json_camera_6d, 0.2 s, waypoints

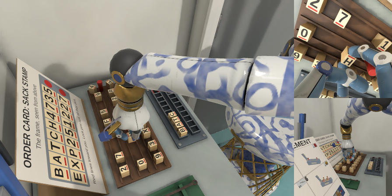R -42 111 592, -2 68 74, -39 -69 62, 29, tips 0 29 102, 17 9 146, -16 9 147. Base. Camera 568, 1 -68 -73
{"arm": {"position": [-0.042, 0.111, 0.592], "rotation": [-0.922, 0.270, -0.278, -0.387, -0.685, 0.617], "gripper": 0.029, "thumb": [0.000, 0.029, 0.102], "index": [0.017, 0.009, 0.146], "middle": [-0.016, 0.009, 0.147]}, "base": [0.000, 0.000, 0.000]}

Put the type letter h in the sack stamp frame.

{"arm": {"position": [-0.038, 0.085, 0.569], "rotation": [-0.885, 0.328, -0.332, -0.466, -0.659, 0.591], "gripper": 0.014, "thumb": [0.000, 0.028, 0.102], "index": [0.011, 0.009, 0.144], "middle": [-0.010, 0.008, 0.144]}, "base": [0.000, 0.000, 0.000]}
